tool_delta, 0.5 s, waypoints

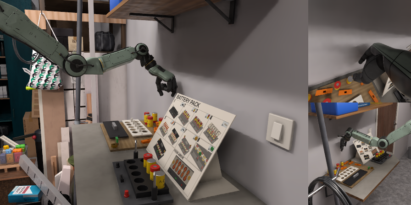R 73 221 1305, 11 97 23, 91 0 -41, 26, tips 19 25 149, 20 88 150, 8 52 89, -14 48 79. Base. Camera 453, 0 20 98, 100 -2 0

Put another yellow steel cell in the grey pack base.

R468500621500500500501t500500500i500500500m500500500r500500499 B500500500
